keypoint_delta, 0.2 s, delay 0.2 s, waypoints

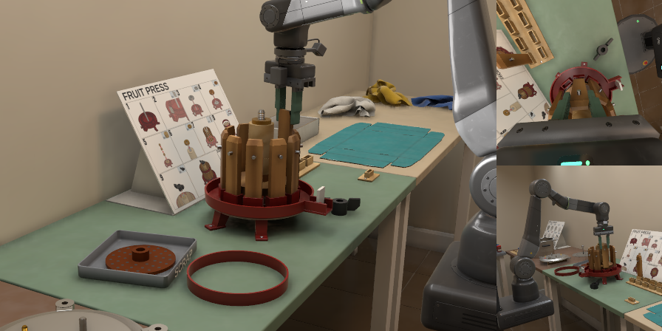R 95 323 1487, 0 100 0, 69 0 -72, 33. Base. Camera 542, 1 28 96, 100 -2 0

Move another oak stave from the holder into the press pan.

R501504500524499477478500525 B500500500
